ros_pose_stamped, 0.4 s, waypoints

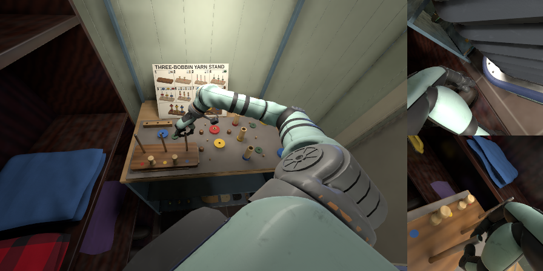R 428 -212 970, 2 2 -100, 28 96 2, 3, tips 15 26 91, 15 46 93, 5 37 53. L 39 246 467, -25 13 -96, -85 44 28, 81, tips 13 10 103, 18 -89 104, 3 -90 105. Base. Head -36 48. Camera 86 -47 1434, 50 -39 -77, -58 -81 4
right_pose: {position: {x: 0.4284, y: -0.2116, z: 0.9697}, orientation: {x: 0.143, y: 0.990, z: 0.011, w: 0.007}}
right_gripper: {position: 0.0032}
right_thumb: {thumb_x: 0.0149, thumb_y: 0.0260, thumb_z: 0.0908}
right_index: {index_x: 0.0155, index_y: 0.0462, index_z: 0.0927}
right_middle: {middle_x: 0.0053, middle_y: 0.0374, middle_z: 0.0527}
left_pose: {position: {x: 0.0393, y: 0.2464, z: 0.4665}, orientation: {x: 0.514, y: -0.846, z: -0.122, w: 0.075}}
left_gripper: {position: 0.0806}
left_thumb: {thumb_x: 0.0127, thumb_y: 0.0104, thumb_z: 0.1033}
left_index: {index_x: 0.0178, index_y: -0.0890, index_z: 0.1043}
left_middle: {middle_x: 0.0034, middle_y: -0.0895, middle_z: 0.1052}
base: {forward: 0.0000, left: 0.0000, turn_left: 0.000}
head: {pan: -0.621, tilt: 0.836}

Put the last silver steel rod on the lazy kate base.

right_pose: {position: {x: 0.4288, y: -0.2116, z: 0.9753}, orientation: {x: 0.149, y: 0.989, z: 0.000, w: 0.001}}
right_gripper: {position: 0.0182}
right_thumb: {thumb_x: 0.0135, thumb_y: 0.0149, thumb_z: 0.0909}
right_index: {index_x: 0.0136, index_y: 0.0605, index_z: 0.0912}
right_middle: {middle_x: 0.0053, middle_y: 0.0364, middle_z: 0.0577}
left_pose: {position: {x: 0.0396, y: 0.2466, z: 0.4665}, orientation: {x: 0.514, y: -0.846, z: -0.120, w: 0.079}}
left_thumb: {thumb_x: 0.0127, thumb_y: 0.0103, thumb_z: 0.1033}
base: {forward: 0.0000, left: -0.0001, turn_left: 0.000}
